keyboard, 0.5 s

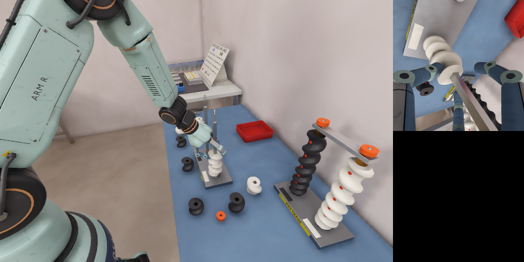R 44 466 544, 55 83 12, 81 -56 18, 60, tips 0 -38 147, 33 19 146, -33 19 146. Base. Camera 619, -4 56 83, 100 7 0

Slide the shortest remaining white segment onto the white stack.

> f6 x1
